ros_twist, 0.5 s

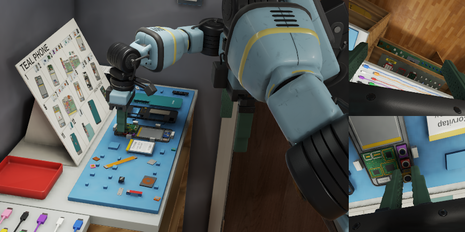R 506 -392 41, 0 0 -100, 26 97 0, 14. L 330 157 335, 0 0 -100, 0 100 0, 110. Base. Camera 538 923 744, -12 -88 -45, -99 10 7

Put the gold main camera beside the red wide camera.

right_twist: {linear: {x: 0.000, y: -0.001, z: -0.018}, angular: {x: 0.00, y: 0.00, z: 0.00}}
right_gripper: {position: 0.012}
left_twist: {linear: {x: 0.000, y: 0.000, z: 0.000}, angular: {x: 0.00, y: 0.00, z: 0.00}}
left_gripper: {position: 0.110}
cmd_vel: {linear: {x: 0.000, y: 0.000}, angular: {z: 0.000}}
